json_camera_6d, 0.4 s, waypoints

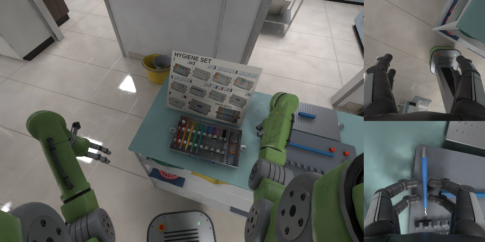R 426 74 857, 17 55 81, 97 2 -22, 13, tips 18 -15 131, 18 14 131, -18 14 131, -18 -14 131. L -367 148 684, 0 54 84, 100 -8 5, 126, tips 18 74 147, 18 -74 147, -18 -74 147, -18 74 147. Base. Head -6 57. Camera 1643, 0 -54 -84
{"right": {"position": [0.426, 0.074, 0.857], "rotation": [0.144, -0.832, 0.536, 0.974, 0.024, -0.225], "gripper": 0.013, "thumb": [0.018, -0.015, 0.131], "index": [0.018, 0.014, 0.131], "middle": [-0.018, 0.014, 0.131], "ring": [-0.018, -0.014, 0.131]}, "left": {"position": [-0.367, 0.148, 0.684], "rotation": [-0.098, -0.838, 0.537, 0.995, -0.082, 0.053], "gripper": 0.126, "thumb": [0.018, 0.074, 0.147], "index": [0.018, -0.074, 0.147], "middle": [-0.018, -0.074, 0.147], "ring": [-0.018, 0.074, 0.147]}, "base": [0.000, 0.000, 0.000], "head": [-0.099, 1.000]}

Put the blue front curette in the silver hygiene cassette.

{"right": {"position": [0.426, 0.075, 0.860], "rotation": [0.143, -0.833, 0.534, 0.974, 0.023, -0.225], "gripper": 0.009, "thumb": [0.018, -0.011, 0.131], "index": [0.018, 0.011, 0.131], "middle": [-0.018, 0.011, 0.131], "ring": [-0.018, -0.011, 0.131]}, "left": {"position": [-0.367, 0.148, 0.684], "rotation": [-0.098, -0.838, 0.537, 0.995, -0.082, 0.053], "gripper": 0.126, "thumb": [0.018, 0.074, 0.147], "index": [0.018, -0.074, 0.147], "middle": [-0.018, -0.074, 0.147], "ring": [-0.018, 0.074, 0.147]}, "base": [0.000, 0.000, 0.000], "head": [-0.098, 1.000]}
